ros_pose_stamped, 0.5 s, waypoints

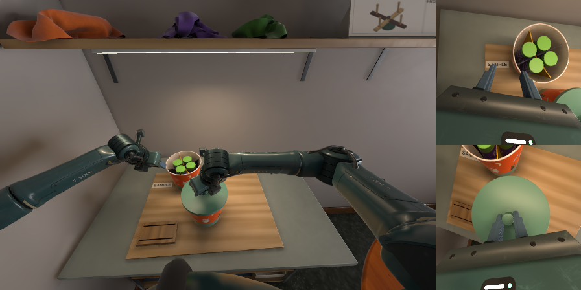R 453 -51 178, 36 14 -92, 36 -93 0, 21. L 609 124 192, 49 -19 -85, -35 -94 0, 52. Base. Camera 115 -20 627, 78 -19 -59, -23 -97 0
right_pose: {position: {x: 0.4531, y: -0.0512, z: 0.1776}, orientation: {x: -0.965, y: -0.178, z: -0.191, w: 0.036}}
right_gripper: {position: 0.0210}
left_pose: {position: {x: 0.6089, y: 0.1242, z: 0.1920}, orientation: {x: 0.946, y: -0.173, z: 0.269, w: 0.050}}
left_gripper: {position: 0.0517}
base: {forward: 0.0000, left: 0.0000, turn_left: 0.000}

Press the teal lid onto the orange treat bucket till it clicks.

right_pose: {position: {x: 0.4533, y: -0.0512, z: 0.1690}, orientation: {x: -0.966, y: -0.174, z: -0.187, w: 0.035}}
right_gripper: {position: 0.0001}
left_pose: {position: {x: 0.6086, y: 0.1243, z: 0.1915}, orientation: {x: 0.946, y: -0.173, z: 0.269, w: 0.050}}
base: {forward: -0.0004, left: 0.0003, turn_left: 0.000}
